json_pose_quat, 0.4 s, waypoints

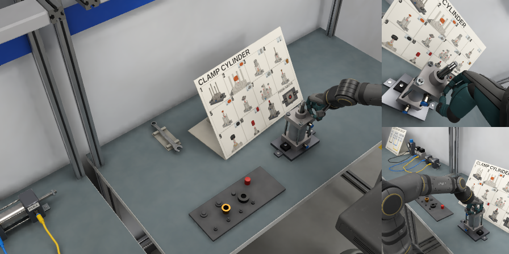R 429 51 138, 0 0 -100, 97 -26 0, 2, tips 15 28 90, 15 49 92, 6 36 55. Base. Camera -191 990 1220, 56 -40 -72, -61 -79 -3
{"arm": {"position": [0.429, 0.051, 0.138], "rotation": [0.000, 0.793, 0.609, 0.001], "gripper": 0.002, "thumb": [0.015, 0.028, 0.090], "index": [0.015, 0.049, 0.092], "middle": [0.006, 0.036, 0.055]}, "base": [0.000, 0.000, 0.000]}

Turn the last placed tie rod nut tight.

{"arm": {"position": [0.429, 0.052, 0.137], "rotation": [0.001, 0.836, 0.548, 0.002], "gripper": 0.000, "thumb": [0.019, 0.053, 0.072], "index": [0.021, 0.025, 0.071], "middle": [0.006, 0.037, 0.053]}}
